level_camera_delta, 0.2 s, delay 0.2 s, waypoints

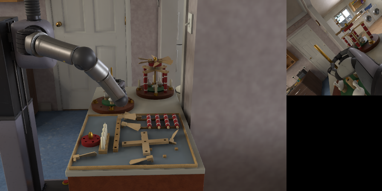R -167 461 1435, -73 -7 68, 69 -2 73, 0, tips 15 31 90, 16 45 92, 5 38 52, -8 37 47. Base. Camera 598, 0 35 94, 100 1 0

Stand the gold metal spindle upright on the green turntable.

R500505500499500500501t502515492i503485488m500500500r500499500 B500500500
